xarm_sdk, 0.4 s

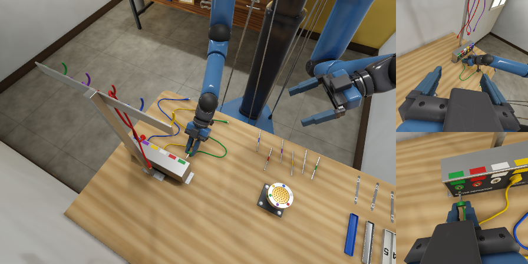R 615 -34 67, 70 7 -71, 10 -99 0, 18. L 441 237 394, 55 -66 -50, -77 -64 0, 94. Base. Camera 857 198 831, -39 -30 -87, -57 82 -3
right.set_servo_cartesian([615.4, -33.6, 66.7, 179.6, -44.9, 6.1])
right.set_gripper_position(166)
left.set_servo_cartesian([441.2, 237.0, 393.7, 179.5, -59.8, -49.7])
left.set_gripper_position(850)
base.move(0.0, 0.0, 0.0)

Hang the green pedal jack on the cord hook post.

right.set_servo_cartesian([596.3, -52.9, 141.3, 180.1, -45.5, 5.7])
right.set_gripper_position(3)
left.set_servo_cartesian([439.4, 236.9, 394.4, 179.7, -59.9, -49.9])
base.move(-1.0, 0.0, 0.0)
